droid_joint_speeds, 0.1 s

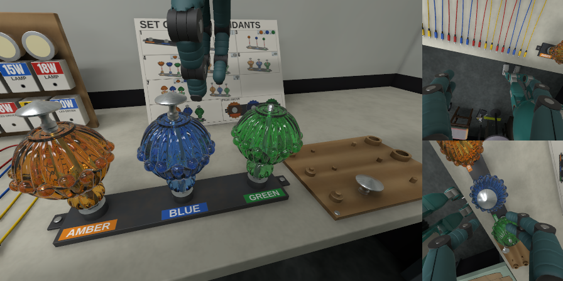R joints 111 55 -85 116 104 -79 111, 384 -82 199, 0 0 -100, 88 -47 0, 46, tips 0 -32 145, 12 31 146, -12 31 147. L joints 11 125 10 117 -55 82 -55, 335 372 292, 0 0 -100, 7 -100 0, 126, tips 0 75 145, 12 -74 147, -12 -74 147. Torso joints 470. Base. Head -18 32. Camera 193 -27 241, 80 -26 -53, -31 -95 0

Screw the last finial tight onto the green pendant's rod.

[-0.20, 0.49, -0.03, 0.36, -0.08, 0.07, -1.55, 0.64, 0.000, 0.000, 0.000, 0.000, 0.000, 0.000, 0.000, 0.000, 0.000, -0.12, 0.05, 0.04, -0.01, 0.02, -0.07, -0.02, 0.00, 0.000, 0.000, 0.000, 0.000, 0.000, 0.000, 0.000, 0.000, 0.000, 0.008, 0.000, 0.000, 0.00, 0.00, 0.00]
